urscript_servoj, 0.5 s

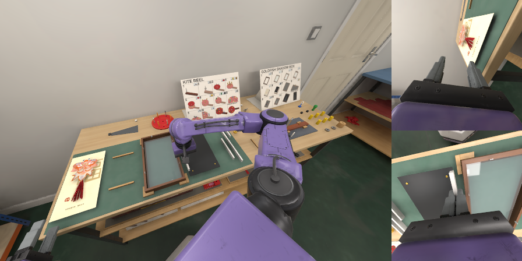R joints 74 72 101 128 -60 -110 114, 394 -255 78, -2 0 -100, 40 92 -1, 7. L joints 93 82 44 123 -81 42 42, 514 263 75, 91 -40 -12, -11 5 -99, 54. Torso joints 707. Base. Head -43 45. Camera 110 -56 623, 52 -48 -71, -68 -73 0
servoj([1.2858, 1.2578, 1.7647, 2.2339, -1.0559, -1.9186, 1.9944]) # right
rq_move(237) # right
servoj([1.6199, 1.4395, 0.7762, 2.1522, -1.4208, 0.7393, 0.7395]) # left
rq_move(108) # left
set_torso([0.707])
set_base([0.000, 0.000, 0.0000])
set_head([-0.7510, 0.7861])

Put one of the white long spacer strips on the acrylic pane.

servoj([1.3445, 0.7373, 1.7105, 1.9286, -1.0709, -1.9790, 2.2424]) # right
rq_move(255) # right
servoj([1.6205, 1.4405, 0.7761, 2.1536, -1.4217, 0.7390, 0.7391]) # left
set_base([0.000, 0.000, -0.0001])
set_head([-0.7498, 0.7858])
